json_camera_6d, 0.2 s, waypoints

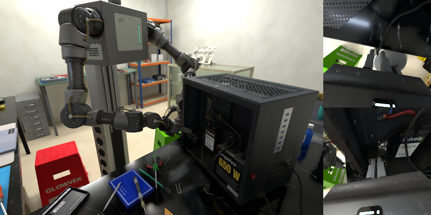R 132 116 824, 86 29 42, 40 16 -91, 4. L 147 173 1086, 8 96 28, -77 24 -59, 18. Base. Camera 1321, -2 -93 -36
{"right": {"position": [0.132, 0.116, 0.824], "rotation": [0.330, -0.944, -0.018, 0.396, 0.156, -0.905], "gripper": 0.004}, "left": {"position": [0.147, 0.173, 1.086], "rotation": [0.634, 0.164, -0.756, -0.768, 0.240, -0.593], "gripper": 0.018}, "base": [0.000, 0.000, 0.000]}

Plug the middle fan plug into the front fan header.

{"right": {"position": [0.146, 0.114, 0.830], "rotation": [0.352, -0.935, 0.036, 0.399, 0.115, -0.910], "gripper": 0.000}, "left": {"position": [0.147, 0.183, 1.091], "rotation": [0.634, 0.159, -0.757, -0.768, 0.246, -0.592], "gripper": 0.018}, "base": [0.000, 0.000, 0.000]}
